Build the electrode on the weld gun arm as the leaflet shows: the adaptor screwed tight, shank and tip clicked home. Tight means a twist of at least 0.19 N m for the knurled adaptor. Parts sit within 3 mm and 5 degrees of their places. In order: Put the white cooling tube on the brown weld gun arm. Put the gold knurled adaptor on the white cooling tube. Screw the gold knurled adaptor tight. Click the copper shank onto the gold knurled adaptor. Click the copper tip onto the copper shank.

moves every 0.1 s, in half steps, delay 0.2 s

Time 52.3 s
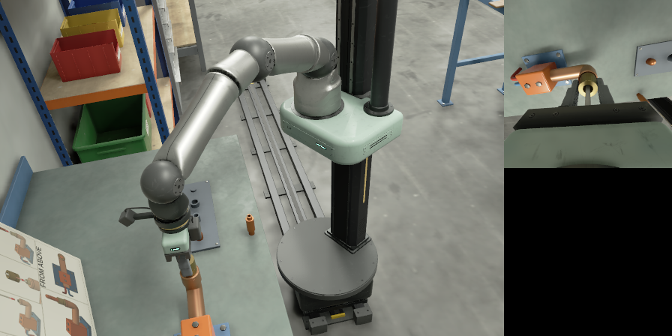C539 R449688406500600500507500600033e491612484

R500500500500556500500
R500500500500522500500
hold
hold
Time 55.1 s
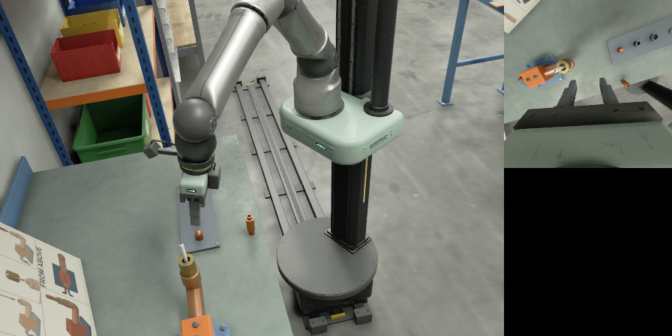C539 R459667426483599500501500600043e507580502

R537516568501466508500
R537514568498466509500
R537512565498466509500
R537514565498466509500
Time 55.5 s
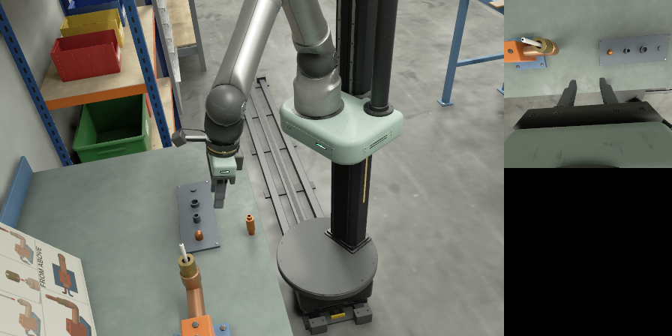C539 R467670440477597493474501597043e514569516

R540514565498466509500
R538514563496466507500
R535520558496466507500
R532524553496466507500
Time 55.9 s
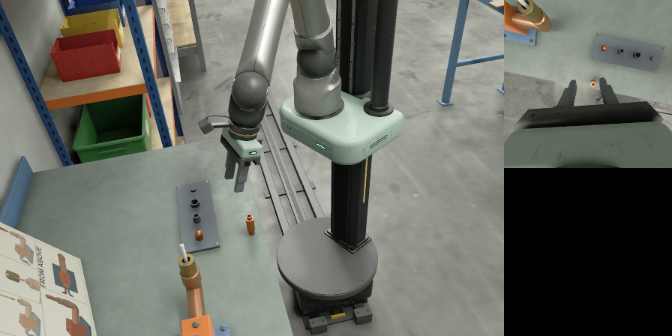C539 R476673455473595484449500586043e520562529

R528530542495466506500
R521538534495466506500
R513550519495468506500
R506558505493470505500
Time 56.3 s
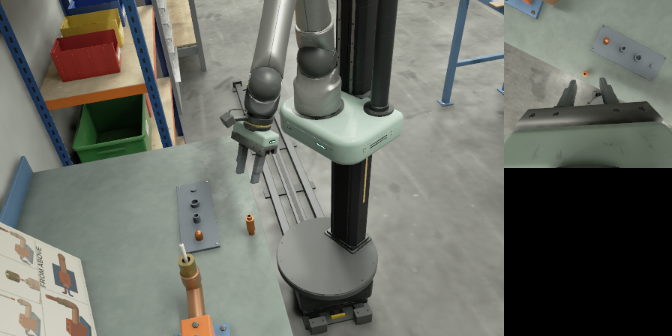C539 R482682465474592472426500568043e522559536

R501564496493470505500
R499564492493472505500
R497556487495480503500
R494546485496488502500
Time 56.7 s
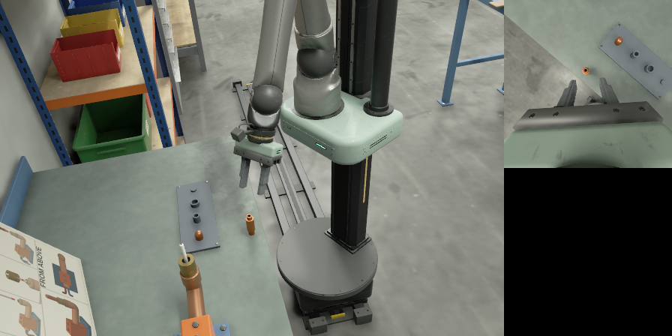C539 R482696464478590462413500550043e520563525

R493534489
R496522492
R497508495500500500500
R498502499
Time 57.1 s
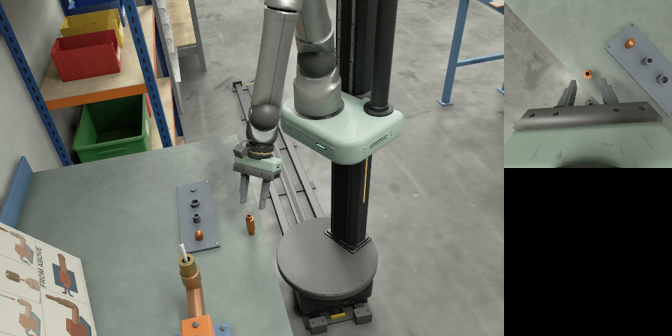C539 R481702461479589460412500547043e520568515

hold
hold
R496520492e503514471
R490538484e500530448
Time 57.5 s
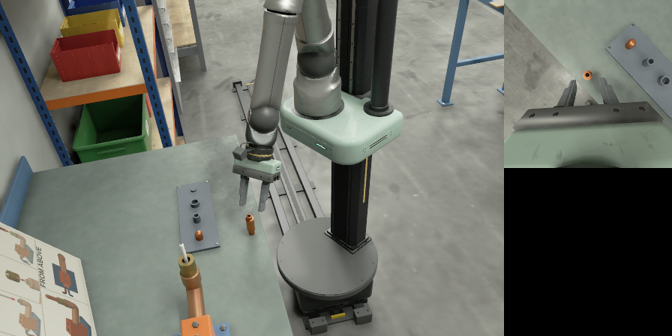C539 R481702461479589460412500547043e519568515

R488548477e496538442
R488546480e495540446
R492536485e497530461
R493522489e497518476
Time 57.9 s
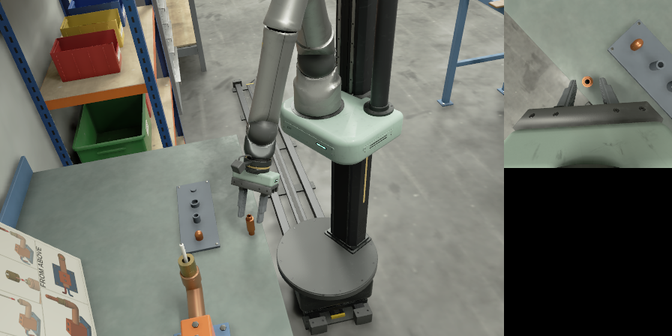C539 R479712457479589460412500547043e519576503

Re499508489
hold
hold
hold
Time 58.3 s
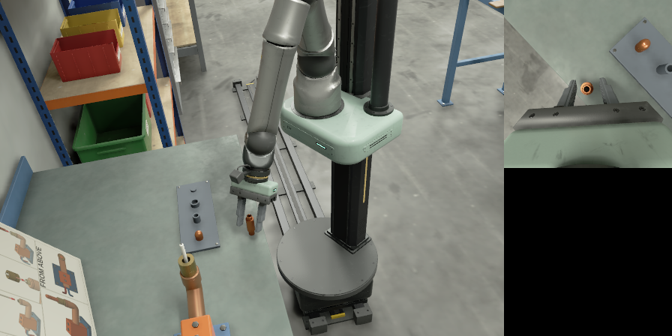C539 R478714456479589460412500547043e518578500

R500500500500500500460
R500500500500500500460
R500500500500500500465
hold
R500498500
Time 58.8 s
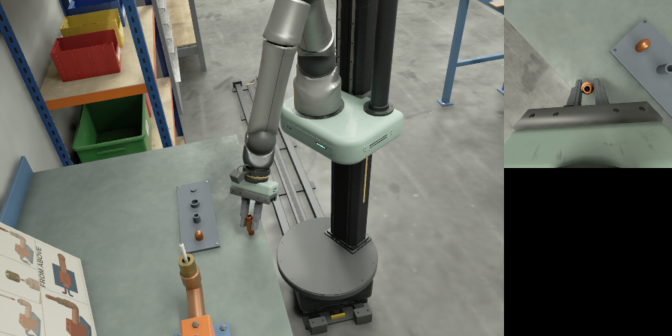C539 R478714456479589460412500547020e518578500

R500480500
R500458500
R498434496
R496418492
R492414485
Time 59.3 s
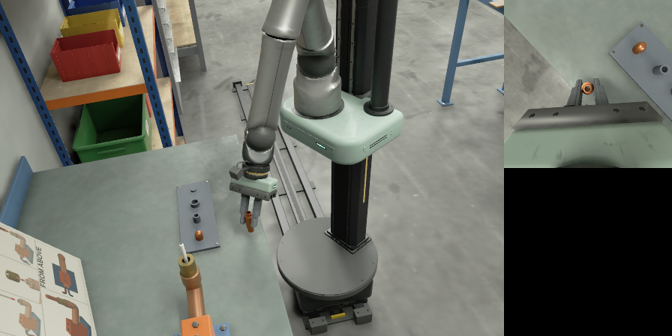C539 R478708456479589460412500547020e517572508

R487418478
R480420468e457482573
R475416455e469490552
R470418443
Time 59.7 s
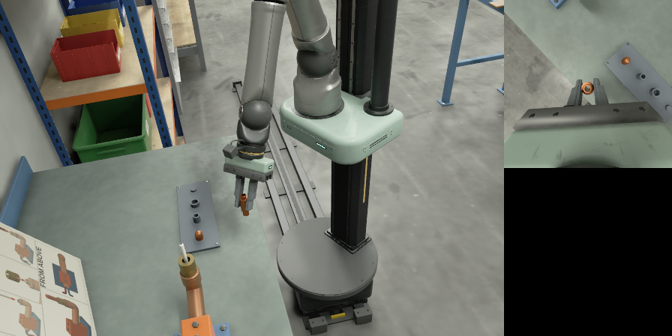C539 R475687451478589461412499547020e509565527

R463426432
R460432427
R458434426500502500500
R457438424
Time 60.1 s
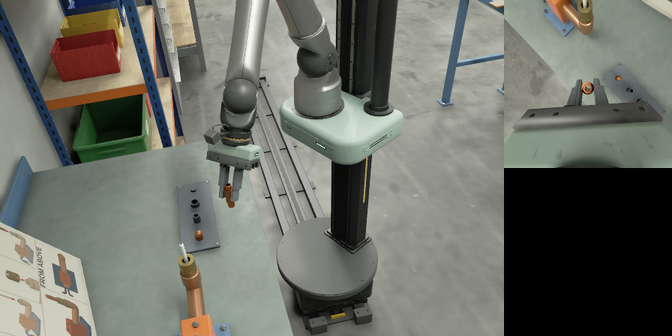C539 R468672439479590461412500547020e502566530

R455442423
R457448424
R457456424
R457472427
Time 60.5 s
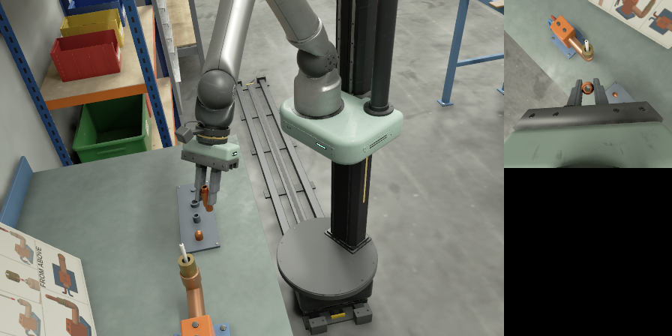C539 R457658420479590461412500548020e496571523

R460492432
R468510447
R483526470
R493530489
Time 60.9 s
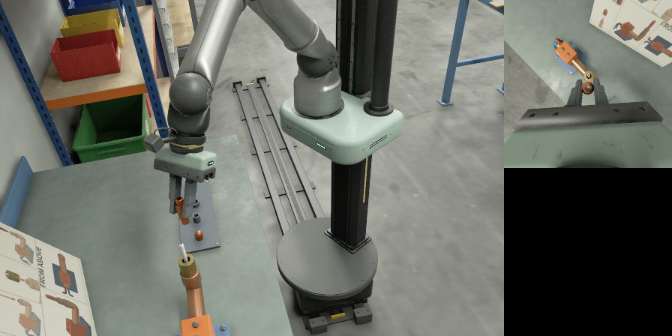C539 R449655407479590461412500548020e490581512

R498526496
R501516498
R502508501
hold
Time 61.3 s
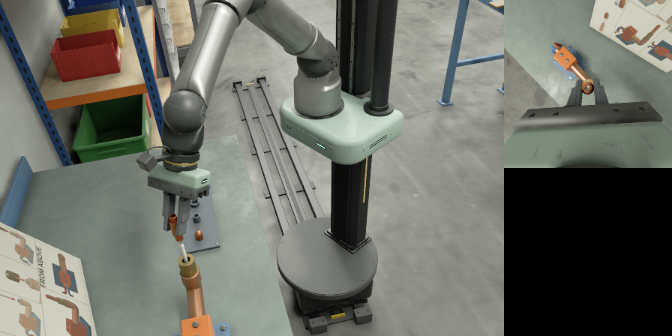C539 R448661404478589461412500548020e488584510

hold
hold
R500506500
R499512502
R499518502
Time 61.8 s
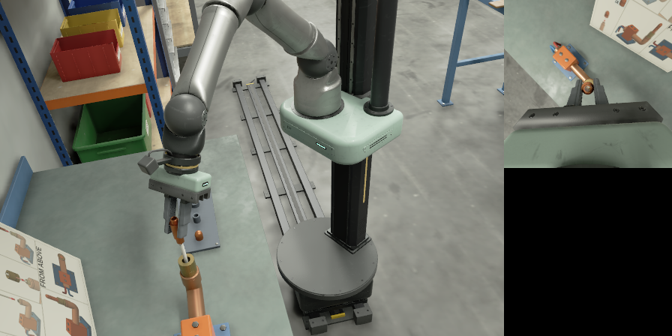C539 R448661404478589461412500548020e488584509

R500520500
R500530500
R500538500
R500540500
